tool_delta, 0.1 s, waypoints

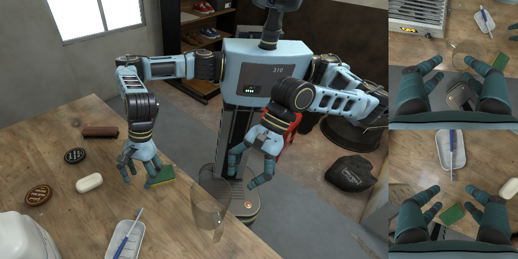R -143 515 347, -9 96 -28, -95 0 30, 45, tips 19 -31 131, 19 30 132, -19 30 131, -19 -30 131. L 135 430 301, -38 85 -37, -77 -7 63, 38, tips 18 27 131, 19 -27 131, -19 -27 131, -19 27 131. Camera 1577, 2 68 73, 100 -3 0

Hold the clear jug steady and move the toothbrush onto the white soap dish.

done
